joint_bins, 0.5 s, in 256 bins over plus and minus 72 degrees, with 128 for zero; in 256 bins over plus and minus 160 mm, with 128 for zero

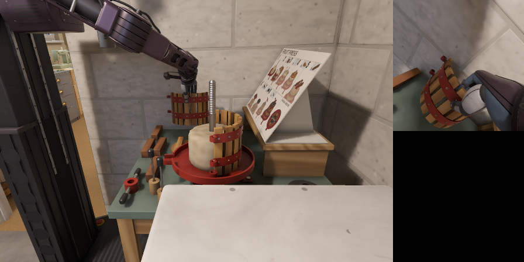R joints 59 1 -96 62 99 -34 -49, 435 192 190, -1 14 -99, -6 99 14, 9, tips 12 28 104, 17 50 106, 3 49 106, -10 51 102, -23 62 92. Torso joints 841. Base. Camera 523 -737 423, -5 92 -38, 100 4 -3

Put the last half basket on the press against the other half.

150 137 125 158 120 125 163 0 128 127 128 128 128 128 128 128 128 128 129 128 128 128 128 127 128 128 128
